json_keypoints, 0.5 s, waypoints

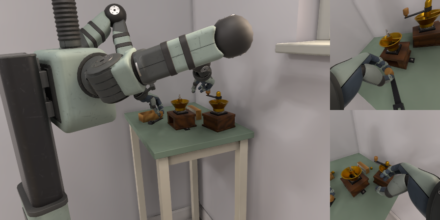R 504 -65 204, 2 65 -76, 100 -3 -1, 25, tips 13 21 104, 20 58 105, 5 58 105, -8 34 55. L 435 108 89, 23 -33 -91, -83 -55 -1, 14, tips 13 -25 104, 19 -52 105, 6 -52 105, -8 -35 47. Base. Camera -209 -808 429, 57 77 -28, 79 -61 -7
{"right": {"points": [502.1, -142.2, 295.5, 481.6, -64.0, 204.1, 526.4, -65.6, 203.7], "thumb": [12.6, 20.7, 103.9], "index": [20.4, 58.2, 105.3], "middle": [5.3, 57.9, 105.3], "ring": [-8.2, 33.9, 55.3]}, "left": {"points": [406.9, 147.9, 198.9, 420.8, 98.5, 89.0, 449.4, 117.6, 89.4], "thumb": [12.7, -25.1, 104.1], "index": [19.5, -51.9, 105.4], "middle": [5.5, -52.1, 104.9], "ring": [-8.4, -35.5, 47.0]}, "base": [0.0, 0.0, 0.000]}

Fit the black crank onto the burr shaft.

{"right": {"points": [502.0, -141.5, 295.6, 481.6, -63.3, 204.1, 526.4, -64.9, 203.8], "thumb": [12.7, 20.6, 104.0], "index": [20.3, 58.1, 105.3], "middle": [5.2, 57.5, 105.4], "ring": [-8.2, 33.4, 55.1]}, "left": {"points": [442.7, 122.3, 227.8, 432.7, 74.1, 117.9, 452.7, 74.0, 118.0], "thumb": [14.8, -43.2, 97.9], "index": [17.9, -42.0, 102.2], "middle": [4.9, -43.6, 101.1], "ring": [-8.4, -35.5, 46.9]}, "base": [0.0, 0.1, 0.000]}
